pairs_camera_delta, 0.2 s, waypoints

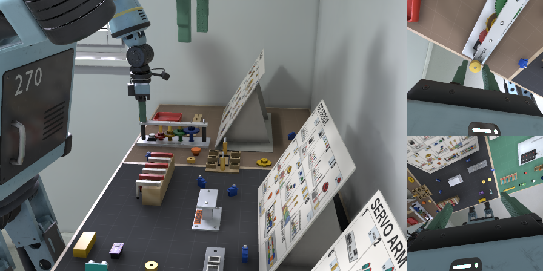R -17 -186 845, 0 94 35, -24 34 -91, 110. L -206 -65 1623, -1 94 35, 19 35 -92, 34. Base. Camera 600, 0 -94 -35

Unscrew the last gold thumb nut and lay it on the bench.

R: position x=+0 y=+1 z=+0 rotation rx=+0.0 ry=+0.0 rz=+0.1 | L: position x=+0 y=+0 z=+0 rotation rx=-0.2 ry=+25.7 rz=+9.7
